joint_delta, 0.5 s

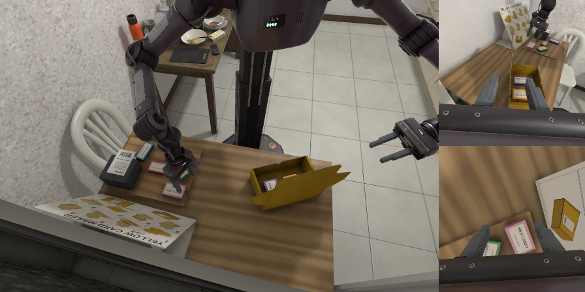R joints -11 53 2 98 -69 -34 33, 410 -399 116, 23 5 -97, 75 -64 14, 73. L joints 39 47 -31 70 -84 32 9, 525 194 301, 5 -93 -37, -100 -5 -1, 44. Torso joints 909. Base. Camera 804 -309 906, -55 6 -83, 18 98 -5

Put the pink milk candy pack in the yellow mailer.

R471565528432498595301500 L501500501501500500502500 T499 B500500500
